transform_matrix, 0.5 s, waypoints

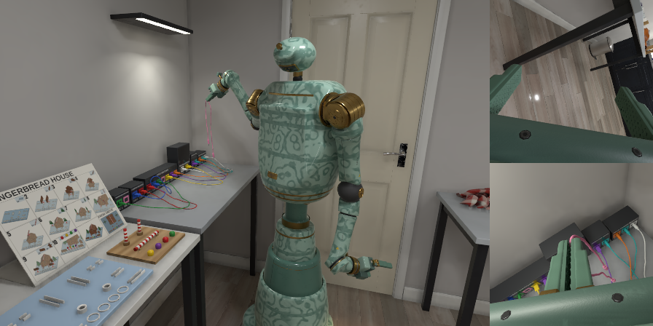R 46 -728 1335, 29 -76 -58, -95 -30 -8, 2. L -166 320 691, -90 31 -32, -2 69 72, 110. Base. Camera 906 909 1437, -55 -80 -26, -83 56 1
right matrix: 0.114 -0.950 0.290 0.046 -0.576 -0.301 -0.760 -0.728 0.810 -0.080 -0.581 1.335; gripper: 0.002
left matrix: -0.443 -0.017 -0.896 -0.166 -0.651 0.693 0.309 0.320 0.616 0.720 -0.318 0.691; gripper: 0.110
base: 0.000 0.000 0.000

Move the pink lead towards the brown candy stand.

right matrix: 0.463 -0.659 0.593 0.154 -0.422 -0.752 -0.507 -0.702 0.779 -0.015 -0.626 1.321; gripper: 0.000
